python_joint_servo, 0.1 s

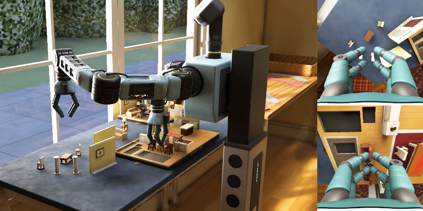R joints 80 -3 -98 108 -101 87 22, 253 95 48, 0 -1 -100, 0 -100 1, 2, tips 19 -8 131, 19 10 132, -19 6 130, -19 -7 130. L joints 95 64 -82 87 -88 102 -107, 500 381 201, 0 0 -100, -64 -77 0, 16, tips 19 16 131, 19 -16 131, -19 -16 131, -19 16 131. Torso joints 649. Base. Camera -652 1514 671, 52 -81 -27, -84 -54 1
right.servo_j([1.403, -0.047, -1.703, 1.892, -1.767, 1.519, 0.383])
right.gripper.move(0.002)
right.move_thumb(0.019, -0.008, 0.131)
right.move_index(0.019, 0.010, 0.132)
right.move_middle(-0.019, 0.006, 0.130)
right.move_ring(-0.019, -0.007, 0.130)
left.servo_j([1.655, 1.119, -1.438, 1.518, -1.544, 1.783, -1.863])
left.gripper.move(0.016)
left.move_thumb(0.019, 0.016, 0.131)
left.move_index(0.019, -0.016, 0.131)
left.move_middle(-0.019, -0.016, 0.131)
left.move_ring(-0.019, 0.016, 0.131)
torso.move(0.649)
base.move(0.000, 0.000, 0.000)

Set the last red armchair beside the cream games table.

right.servo_j([1.403, -0.046, -1.703, 1.892, -1.768, 1.518, 0.383])
right.gripper.move(0.010)
right.move_thumb(0.019, -0.013, 0.131)
right.move_index(0.019, 0.015, 0.132)
right.move_middle(-0.019, 0.011, 0.130)
right.move_ring(-0.019, -0.012, 0.130)
